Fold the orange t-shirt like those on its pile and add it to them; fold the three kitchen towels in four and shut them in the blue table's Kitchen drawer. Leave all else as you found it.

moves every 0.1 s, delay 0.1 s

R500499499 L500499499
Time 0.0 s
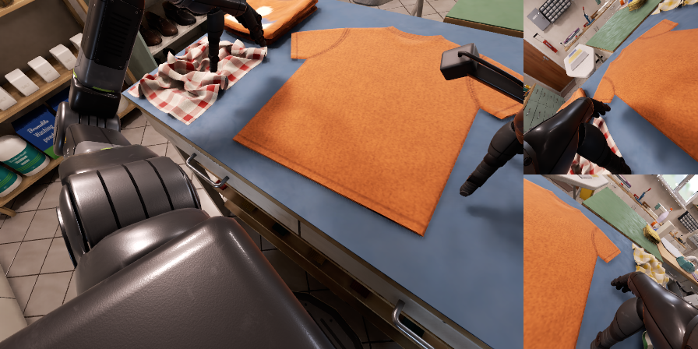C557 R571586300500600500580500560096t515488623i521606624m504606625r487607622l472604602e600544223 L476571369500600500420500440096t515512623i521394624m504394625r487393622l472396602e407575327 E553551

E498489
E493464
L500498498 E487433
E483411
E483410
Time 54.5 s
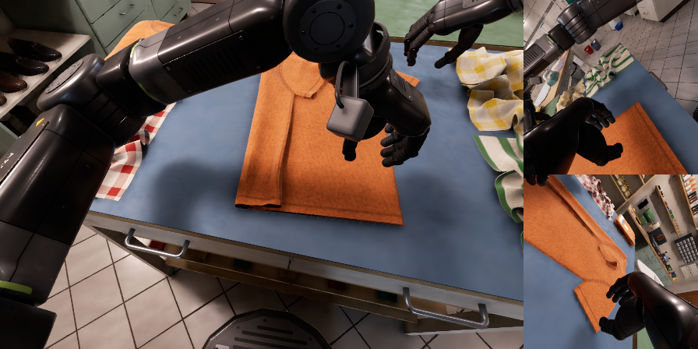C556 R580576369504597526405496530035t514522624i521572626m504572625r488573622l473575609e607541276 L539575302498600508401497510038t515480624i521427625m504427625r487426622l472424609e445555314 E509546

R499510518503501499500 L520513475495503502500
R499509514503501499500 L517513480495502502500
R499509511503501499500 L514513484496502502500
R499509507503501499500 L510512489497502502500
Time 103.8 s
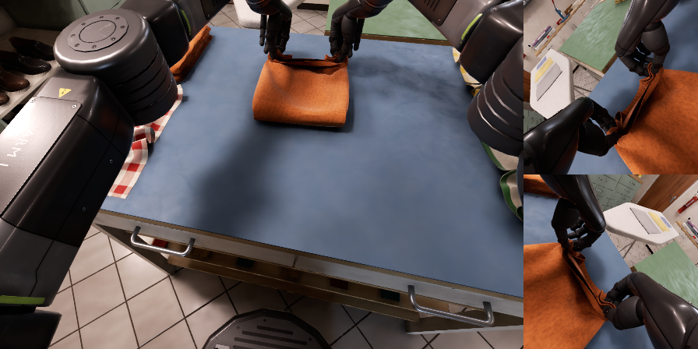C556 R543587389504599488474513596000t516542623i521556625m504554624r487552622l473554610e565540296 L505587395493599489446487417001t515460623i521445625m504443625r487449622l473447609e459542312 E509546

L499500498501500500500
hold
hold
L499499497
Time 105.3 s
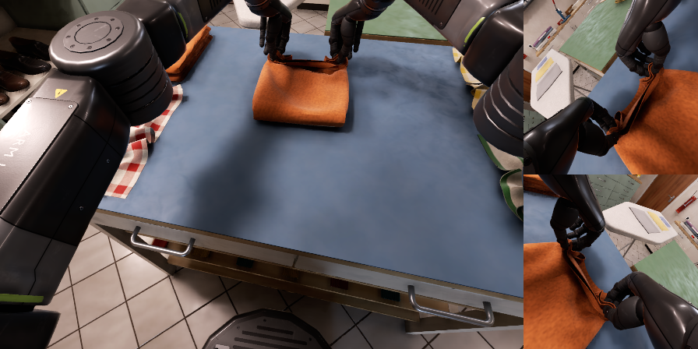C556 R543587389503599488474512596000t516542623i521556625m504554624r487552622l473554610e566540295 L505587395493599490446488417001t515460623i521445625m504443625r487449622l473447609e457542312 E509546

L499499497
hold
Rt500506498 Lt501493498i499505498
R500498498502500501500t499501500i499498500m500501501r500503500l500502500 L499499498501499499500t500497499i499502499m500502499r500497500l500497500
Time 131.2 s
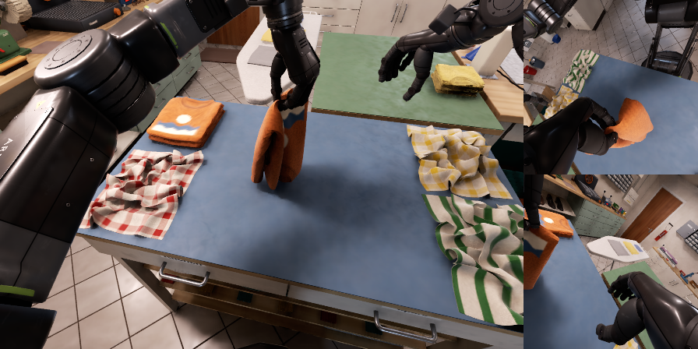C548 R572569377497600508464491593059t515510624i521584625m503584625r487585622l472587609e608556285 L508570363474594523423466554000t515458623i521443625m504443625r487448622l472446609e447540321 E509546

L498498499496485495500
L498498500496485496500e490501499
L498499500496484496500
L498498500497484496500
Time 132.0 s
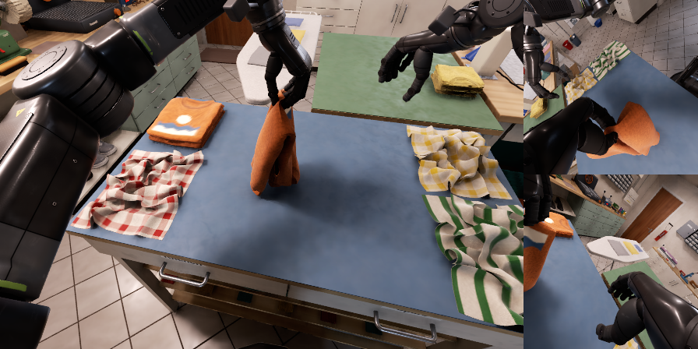C548 R572569377497600508464491593059t515510624i521584625m503584625r487585622l472587609e608556285 L507570363481598504404481519000t515458623i521443625m504443625r487448622l472446609e438543321 E509546

L498498505502486493500
L499498507502486493500
L500498508502486493500
L500499509501486493500
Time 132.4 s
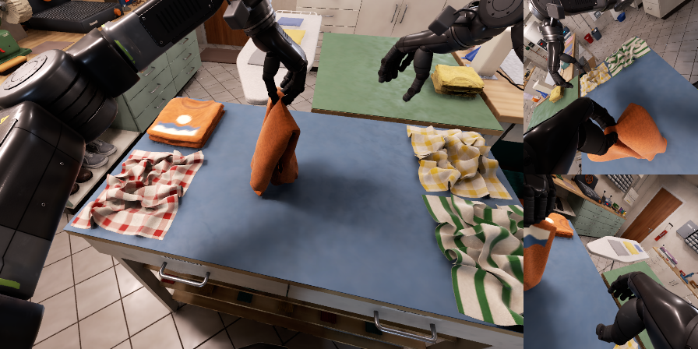C548 R572569377497600508464491593059t515510624i521584625m503584625r487585622l472587609e608556285 L508570365489599504401489501000t515458623i521443625m504443625r487448622l472446609e432545321 E509546

L501498510501486492500
L501498511502486492500
L501498512502486493500
L501499513502486493500
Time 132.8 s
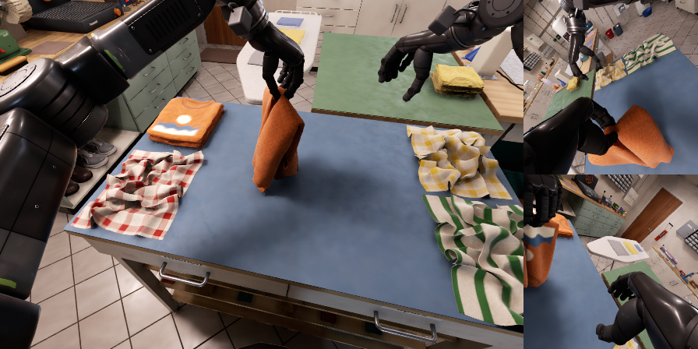C548 R572569377497600508464491593059t515510624i521584625m503584625r487585622l472587609e608556285 L509570370499600504402500482000t515458623i521443625m504443625r487448622l472446609e428547320 E509546

L501499514501486493500
L502499514501486493500
L502498514502486493500
L502498514502486493500
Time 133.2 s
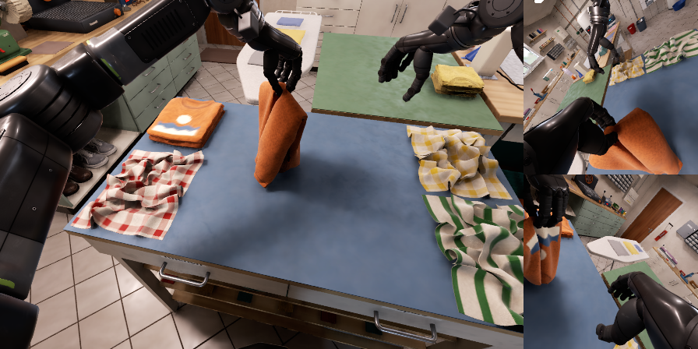C548 R572569377497600508464491593059t515510624i521584625m503584625r487585622l472587609e608556285 L510570376507600506407509463000t515458623i521443625m504443626r487448622l472446609e426549320 E509546

L501499514502486493500
L502499514502486493500
L502499513502486493500
L502498513503486494500
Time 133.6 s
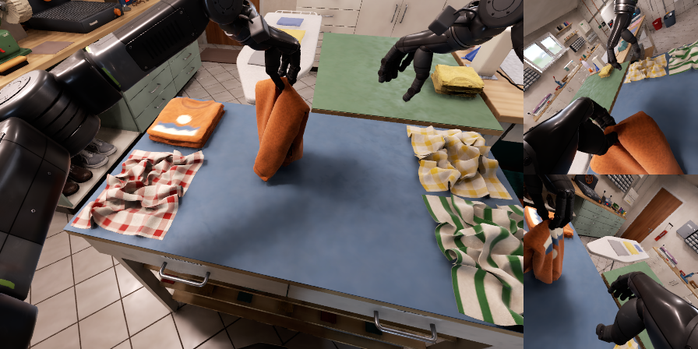C548 R572569377497600508464491593059t515510624i521584625m503584625r487585622l472587609e608556285 L511570382515598510417518447000t514458623i521443625m504443626r487448622l472446609e425551320 E509546

L502498512504487496500
L503499512505488497500
L503499513506488497500
L503499514506488497500
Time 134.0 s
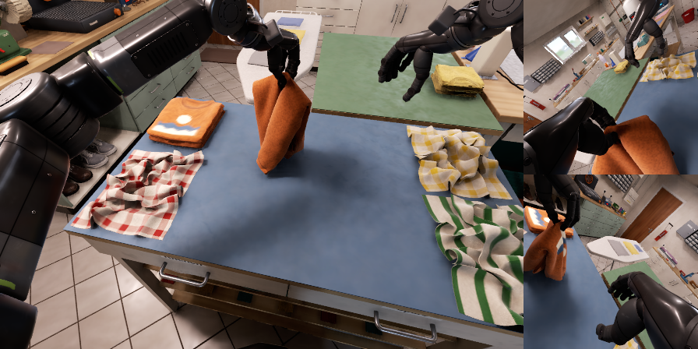C548 R572569377497600508464491593059t515510624i521584625m503584625r487585622l472587609e608556285 L513570388518597518429525435000t514458623i521444625m504443626r487448622l472446609e425551320 E509546

L503498514505488496500
L503499514505488497500
L502499515505487497500
L502499516506487497500e510499502
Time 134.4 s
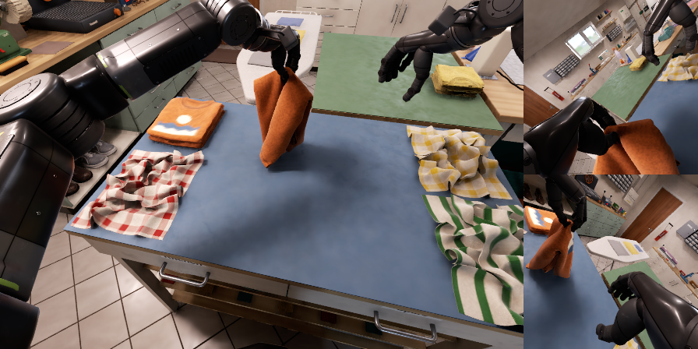C548 R572569377497600508464491593059t515510624i521584625m503584625r487585622l472587609e608556285 L514570394518594528441533426000t514458623i521444625m504443626r487448622l472446609e427551320 E509546

L503499516506488497500e511499502
L503499516505488497500
L503499516505488497500
L503499517505488497500
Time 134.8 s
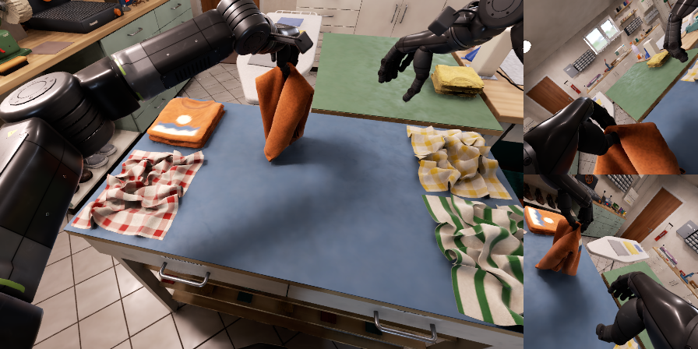C548 R572570377497600508464491593059t515510624i521584625m503584625r487585622l472587609e608556285 L515570401517592537456540420000t514458623i521444625m504443626r487448622l472446609e432551321 E509546

L503499518506488497500
L503499518506487497500
L504500517505487496500
L504500518505488496500
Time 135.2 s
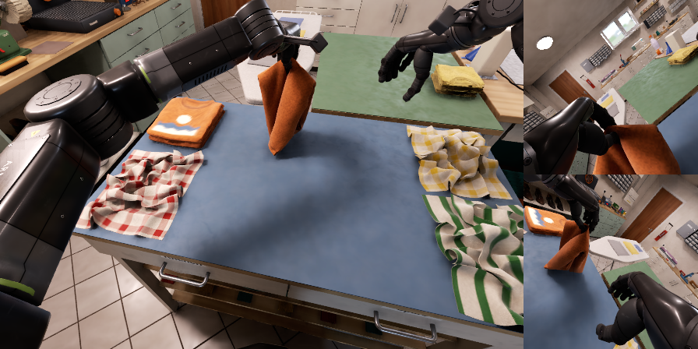C548 R572569377497600508464491593059t515510624i521584625m503584625r487585622l472587609e608556285 L517570409513588546471547417000t514458623i521444625m505443626r487448622l472446609e439553322 E509546

L503499517505489497500
L501498511504492499500
hold
hold
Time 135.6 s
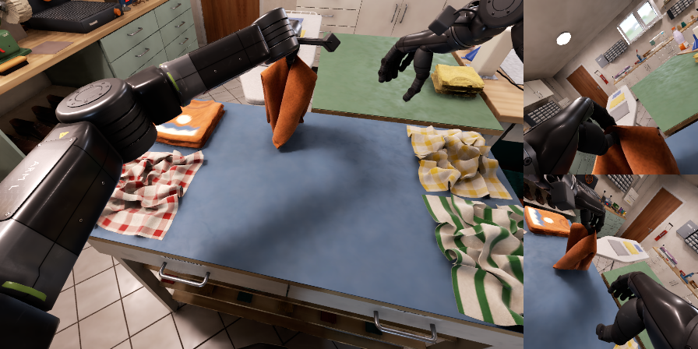C548 R572569377497600508464491593059t515510624i521584625m503584625r487585622l472587609e608556285 L518570415510585551484552416000t514458623i521444625m505443626r487448622l472446609e445554322 E509546

hold
hold
hold
hold
